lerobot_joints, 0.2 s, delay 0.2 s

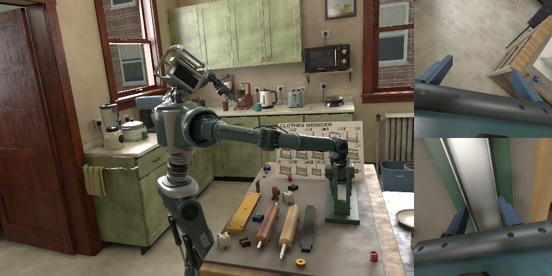R joints 80 62 -95 55 -87 73 -52, 507 -559 57, 5 -3 -100, 71 -71 6, 56. L joints 120 73 -94 96 -85 74 9, 531 388 382, 62 -16 -76, -26 -97 0, 110. Torso joints 488. Base. Camera -481 -1544 655, 37 90 -23, 91 -40 -10
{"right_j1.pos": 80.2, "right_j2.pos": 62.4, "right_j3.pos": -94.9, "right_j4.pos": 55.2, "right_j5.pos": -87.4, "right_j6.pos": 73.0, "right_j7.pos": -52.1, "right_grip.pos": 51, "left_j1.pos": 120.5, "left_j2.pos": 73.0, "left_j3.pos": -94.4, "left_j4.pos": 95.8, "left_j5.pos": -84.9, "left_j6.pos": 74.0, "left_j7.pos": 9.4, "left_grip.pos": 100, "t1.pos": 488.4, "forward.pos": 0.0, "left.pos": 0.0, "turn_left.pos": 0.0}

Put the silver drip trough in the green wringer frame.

{"right_j1.pos": 79.9, "right_j2.pos": 59.7, "right_j3.pos": -94.7, "right_j4.pos": 50.1, "right_j5.pos": -85.7, "right_j6.pos": 75.7, "right_j7.pos": -54.9, "right_grip.pos": 46, "left_j1.pos": 120.5, "left_j2.pos": 73.0, "left_j3.pos": -94.4, "left_j4.pos": 95.8, "left_j5.pos": -84.9, "left_j6.pos": 74.0, "left_j7.pos": 9.4, "left_grip.pos": 100, "t1.pos": 488.4, "forward.pos": 0.0, "left.pos": 0.2, "turn_left.pos": 0.0}
